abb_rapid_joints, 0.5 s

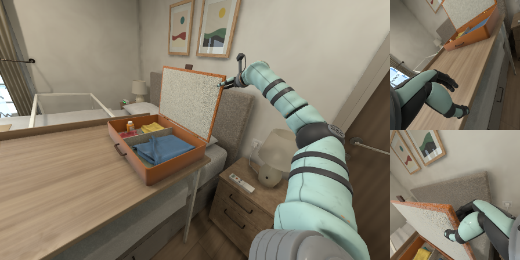R joints 125 108 -88 70 102 -65 113, 544 -648 419, 87 25 -42, 21 -97 -15, 20, tips 13 24 104, 18 57 106, 4 56 105. L joints 79 95 -61 132 99 -50 47, 454 199 124, 1 -17 -99, -85 52 -10, 44, tips 12 -11 105, 18 -67 105, 4 -68 105. Torso joints 192. Base. Head -46 17. Camera 162 -69 476, 60 -69 -42, -70 -70 14
T_ROB_R: MoveAbsJ [124.8,108.3,-88.2,69.6,101.9,-64.9,112.7], vmax, fine, tool0;
T_ROB_R: g_MoveTo 20.1;
T_ROB_R: Set_thumb [12.8,23.9,104.2];
T_ROB_R: Set_index [17.9,56.8,105.8];
T_ROB_R: Set_middle [3.5,56.4,105.5];
T_ROB_L: MoveAbsJ [78.5,95.0,-60.8,131.6,99.0,-50.4,47.3], vmax, fine, tool0;
T_ROB_L: g_MoveTo 44.0;
T_ROB_L: Set_thumb [12.2,-10.8,104.7];
T_ROB_L: Set_index [17.6,-67.2,105.2];
T_ROB_L: Set_middle [3.6,-67.7,105.3];
Set_torso [191.9];
Set_base [0.0,0.0,0.0];
Set_head [-45.9,17.2];

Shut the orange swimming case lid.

T_ROB_R: MoveAbsJ [123.1,112.6,-86.3,87.3,88.3,-62.7,122.8], vmax, fine, tool0;
T_ROB_R: g_MoveTo 17.5;
T_ROB_R: Set_thumb [13.0,23.0,104.1];
T_ROB_R: Set_index [17.9,53.3,104.6];
T_ROB_R: Set_middle [3.5,54.6,105.4];
T_ROB_L: g_MoveTo 43.8;
T_ROB_L: Set_thumb [12.3,-10.6,104.7];
T_ROB_L: Set_middle [3.7,-68.0,105.2];
Set_base [0.1,0.1,0.0];
